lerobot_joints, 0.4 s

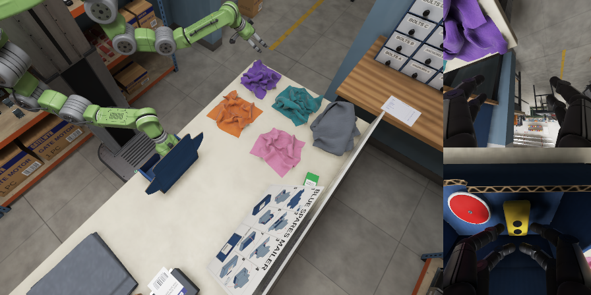R joints -25 -11 71 44 18 -95 -37, 586 -7 836, 44 1 -90, -1 100 0, 42, tips 18 -28 147, 18 30 146, -18 11 141, -18 -11 142. L joints 50 9 55 50 17 -90 -51, 468 713 933, 28 57 -77, -89 45 1, 110, tips 18 63 146, 18 -63 146, -18 -63 147, -18 63 147. Torso joints 658. Base. Camera 1012 -211 1806, -30 34 -89, 78 63 -2
{"right_j1.pos": -25.5, "right_j2.pos": -11.3, "right_j3.pos": 71.2, "right_j4.pos": 43.6, "right_j5.pos": 17.9, "right_j6.pos": -95.2, "right_j7.pos": -36.9, "right_grip.pos": 33, "right_thumb_x.pos": 18.2, "right_thumb_y.pos": -28.3, "right_thumb_z.pos": 146.8, "right_index_x.pos": 18.4, "right_index_y.pos": 29.8, "right_index_z.pos": 146.5, "right_middle_x.pos": -18.4, "right_middle_y.pos": 10.7, "right_middle_z.pos": 141.5, "right_ring_x.pos": -18.4, "right_ring_y.pos": -10.9, "right_ring_z.pos": 141.6, "left_j1.pos": 49.7, "left_j2.pos": 8.7, "left_j3.pos": 55.4, "left_j4.pos": 49.9, "left_j5.pos": 17.2, "left_j6.pos": -89.7, "left_j7.pos": -50.7, "left_grip.pos": 87, "left_thumb_x.pos": 18.3, "left_thumb_y.pos": 63.0, "left_thumb_z.pos": 146.5, "left_index_x.pos": 18.4, "left_index_y.pos": -62.9, "left_index_z.pos": 146.4, "left_middle_x.pos": -18.4, "left_middle_y.pos": -63.0, "left_middle_z.pos": 146.6, "left_ring_x.pos": -18.4, "left_ring_y.pos": 63.0, "left_ring_z.pos": 146.6, "t1.pos": 658.3, "forward.pos": 0.0, "left.pos": 0.0, "turn_left.pos": 0.0}

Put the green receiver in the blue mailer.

{"right_j1.pos": -20.6, "right_j2.pos": -12.2, "right_j3.pos": 81.9, "right_j4.pos": 42.9, "right_j5.pos": 29.1, "right_j6.pos": -110.0, "right_j7.pos": -35.6, "right_grip.pos": 42, "right_thumb_x.pos": 18.2, "right_thumb_y.pos": -34.3, "right_thumb_z.pos": 146.8, "right_index_x.pos": 18.4, "right_index_y.pos": 34.4, "right_index_z.pos": 146.4, "right_middle_x.pos": -18.4, "right_middle_y.pos": 32.6, "right_middle_z.pos": 146.0, "right_ring_x.pos": -18.4, "right_ring_y.pos": -33.4, "right_ring_z.pos": 146.8, "left_j1.pos": 49.6, "left_j2.pos": 8.6, "left_j3.pos": 55.5, "left_j4.pos": 50.0, "left_j5.pos": 17.1, "left_j6.pos": -89.8, "left_j7.pos": -50.6, "left_grip.pos": 87, "left_thumb_x.pos": 18.3, "left_thumb_y.pos": 63.1, "left_thumb_z.pos": 146.5, "left_index_x.pos": 18.4, "left_index_y.pos": -63.2, "left_index_z.pos": 146.3, "left_middle_x.pos": -18.4, "left_middle_y.pos": -63.4, "left_middle_z.pos": 146.6, "left_ring_x.pos": -18.4, "left_ring_y.pos": 63.4, "left_ring_z.pos": 146.5, "t1.pos": 658.3, "forward.pos": -0.1, "left.pos": 0.0, "turn_left.pos": 0.0}
